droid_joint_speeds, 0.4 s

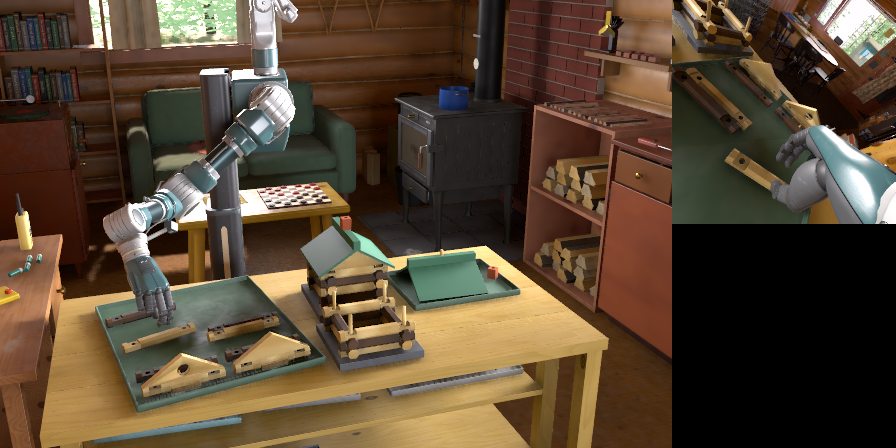R joints -51 12 107 74 72 -73 -46, -230 -651 68, 1 0 -100, 50 -86 0, 26, tips 14 26 124, 24 67 125, 6 67 125, -10 40 66, -22 39 59. Torso joints 731. Base. Camera 9 -2161 810, 10 94 -34, 99 -11 -2

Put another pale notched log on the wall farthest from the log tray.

[0.03, -0.01, -0.02, -0.04, -0.02, 0.04, -0.02, 0.73, 0.000, 0.000, 0.000, 0.000, 0.000, 0.000, 0.000, 0.000, 0.000, 0.000, 0.000, 0.000, 0.000, 0.000, 0.000, 0.000, 0.000, 0.000, 0.000]
